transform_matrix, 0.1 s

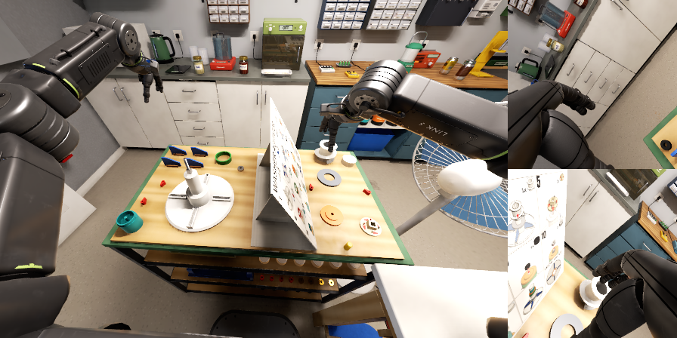R 563 -184 234, 0 0 -100, 100 0 0, 81, tips 13 -10 103, 18 89 104, 3 89 105, -11 90 102, -24 88 86. L 712 391 291, 0 26 -97, -100 1 0, 80, tips 13 8 104, 20 -83 105, 5 -86 105, -8 -33 56, -18 -33 50. Base. Head 4 45. Camera 135 4 527, 70 4 -71, 6 -100 0
right matrix: 0.000 1.000 -0.002 0.563 1.000 0.000 0.000 -0.184 0.000 -0.002 -1.000 0.234; gripper: 0.081; thumb: 0.013 -0.010 0.103; index: 0.018 0.089 0.104; middle: 0.003 0.089 0.105; ring: -0.011 0.090 0.102; little: -0.024 0.088 0.086
left matrix: -0.006 -1.000 0.000 0.712 -0.965 0.005 0.261 0.391 -0.261 0.001 -0.965 0.291; gripper: 0.080; thumb: 0.013 0.008 0.104; index: 0.020 -0.083 0.105; middle: 0.005 -0.086 0.105; ring: -0.008 -0.033 0.056; little: -0.018 -0.033 0.050
base: 0.000 0.000 0.000
head: 0.062 0.791

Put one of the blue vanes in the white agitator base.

right matrix: 0.000 1.000 -0.002 0.563 1.000 0.000 -0.001 -0.183 -0.001 -0.002 -1.000 0.234
left matrix: -0.006 -1.000 0.000 0.712 -0.966 0.006 0.258 0.391 -0.258 0.002 -0.966 0.223; gripper: 0.059; thumb: 0.013 -0.004 0.104; index: 0.020 -0.072 0.105; middle: 0.005 -0.074 0.105; ring: -0.009 -0.034 0.056; little: -0.018 -0.033 0.051
